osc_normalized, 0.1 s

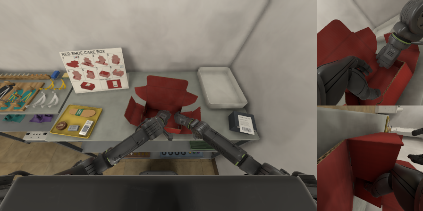R 489 -136 41, 80 -8 -60, 10 100 0, 0, tips 16 36 103, 17 45 106, 3 43 105, -12 40 103, -24 40 92. L 407 -42 131, 17 -6 -98, -87 45 -18, 45, tips 12 -10 104, 18 -68 105, 3 -68 106, -10 -68 102, -23 -70 92. Base. Head 0 56. Camera 122 -2 712, 56 0 -83, 0 -100 0

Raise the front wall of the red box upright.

[0.000, 0.002, 0.000, 0.000, 0.000, 0.000, 1.00, 0.000, 0.000, 0.000, 0.000, 0.000, 0.000, 0.000, 0.000, 0.000, 0.000, 0.000, 0.000, 0.000, 0.000, 0.000, 0.023, 0.114, 0.023, 0.001, -0.028, -0.113, -0.12, 0.000, 0.000, 0.000, 0.000, 0.000, 0.000, 0.000, 0.000, 0.000, 0.000, 0.000, 0.000, 0.000, 0.000, 0.000, 0.000, 0.000, 0.000, 0.000, 0.000]
